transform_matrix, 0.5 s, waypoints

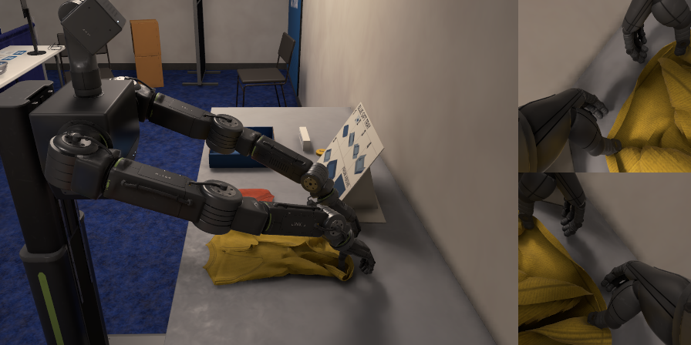R 713 -96 21, -1 0 -100, 96 30 -1, 46, tips 13 9 104, 17 68 105, 3 67 106, -10 67 103, -23 69 92. L 712 55 20, -1 0 -100, -96 29 1, 46, tips 13 -10 105, 18 -68 105, 3 -68 106, -11 -68 102, -24 -69 92. Base. Camera 434 -1044 808, 2 89 -46, 100 -2 1
right matrix: -0.296 0.955 -0.006 0.713 0.955 0.296 0.002 -0.096 0.004 -0.005 -1.000 0.021; gripper: 0.046; thumb: 0.013 0.009 0.104; index: 0.017 0.068 0.105; middle: 0.003 0.067 0.106; ring: -0.010 0.067 0.103; little: -0.023 0.069 0.092
left matrix: -0.294 -0.956 -0.006 0.712 -0.956 0.294 0.003 0.055 -0.002 0.007 -1.000 0.020; gripper: 0.046; thumb: 0.013 -0.010 0.105; index: 0.018 -0.068 0.105; middle: 0.003 -0.068 0.106; ring: -0.011 -0.068 0.102; little: -0.024 -0.069 0.092
base: 0.000 0.000 0.000

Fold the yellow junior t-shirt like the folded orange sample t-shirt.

right matrix: -0.293 0.956 0.001 0.719 0.956 0.293 -0.007 -0.096 -0.007 -0.001 -1.000 0.024; gripper: 0.045; thumb: 0.013 0.011 0.105; index: 0.017 0.067 0.105; middle: 0.003 0.068 0.106; ring: -0.010 0.068 0.103
left matrix: -0.294 -0.956 0.000 0.717 -0.956 0.294 0.000 0.055 0.000 0.000 -1.000 0.024; thumb: 0.013 -0.011 0.105; little: -0.023 -0.070 0.092
base: 0.001 0.000 0.000
